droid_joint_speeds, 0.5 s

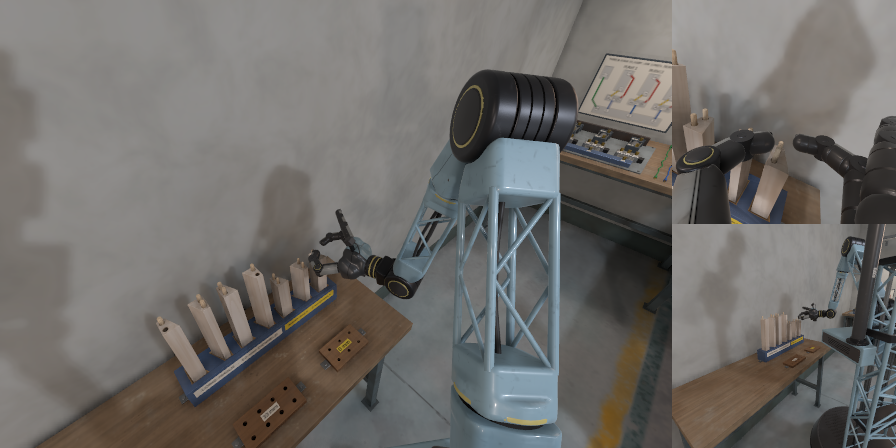R joints 15 38 10 133 -57 -71 81, 691 161 270, 65 75 -14, 76 -61 22, 21, tips 0 -24 158, 30 123 159, 0 21 160, -30 123 159. Torso joints 467. Base. Camera 25 192 909, 76 -10 -64, -13 -99 0

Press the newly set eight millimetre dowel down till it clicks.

[-0.24, -0.36, -0.17, -0.07, -0.29, 0.70, -0.44, 0.86, 0.000, 0.000, 0.000, 0.000, 0.002, -0.002, 0.000, 0.000, 0.000, 0.000, 0.000, 0.000, 0.000, 0.000, 0.000, 0.000]
